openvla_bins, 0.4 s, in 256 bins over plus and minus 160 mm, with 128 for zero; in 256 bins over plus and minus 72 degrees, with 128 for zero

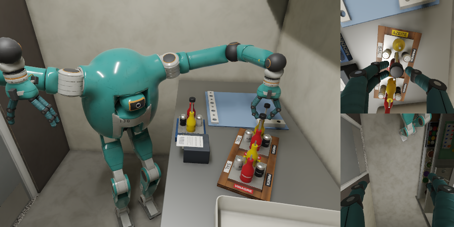R -456 25 761, 0 85 52, 100 2 -2, 126, tips 0 -75 146, 12 74 147, -12 74 147. L 402 8 987, 1 86 52, 94 17 -29, 34, tips 0 26 145, 12 -25 147, -12 -25 147. Base. Camera 707, 0 -85 -53

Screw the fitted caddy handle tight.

128 128 128 128 128 128 255 128 128 128 128 128 128 128 128 128 128 127 129 128 52 83 68 128 128 128 128 128 128 128 128 128 128 128 128
